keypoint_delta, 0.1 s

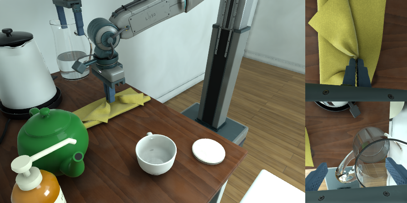R -279 195 740, 0 100 0, -71 0 71, 110. L -132 367 560, -3 100 7, -68 -7 73, 3. Camera 392, 1 56 83, 100 -1 0

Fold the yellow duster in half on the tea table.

R500500500500500500500500500 L500500500491499510509501491
